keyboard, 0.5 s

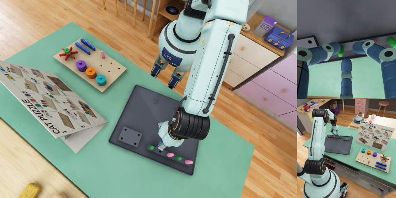R 152 567 85, 0 100 0, 48 0 -88, 23, tips 0 -20 147, 17 10 146, -17 10 146. Base. Camera 688, 13 90 42, 99 -14 0

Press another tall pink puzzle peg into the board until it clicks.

> d41 f15 s59 e1
